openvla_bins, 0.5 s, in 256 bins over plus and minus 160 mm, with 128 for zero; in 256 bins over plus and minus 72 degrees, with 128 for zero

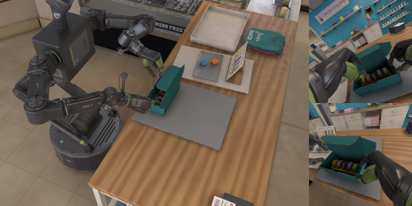R -27 -11 1386, 29 -1 96, 91 31 -27, 13, tips 16 27 124, 15 67 125, 6 43 74, -10 40 66, -21 39 59. L 11 -138 1400, 33 84 44, -83 4 56, 12, tips 15 -27 124, 15 -65 125, 6 -44 74, -10 -40 66, -21 -39 59. Base. Camera 1114, 1 -67 -75

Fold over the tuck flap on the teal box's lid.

128 119 118 128 128 128 44 128 128 128 128 127 128 128 128 128 128 128 128 128 128 128 159 72 170 112 109 149 33 128 128 128 128 127 128 128 128 128 128 128 128 128 128 128 128 128 128
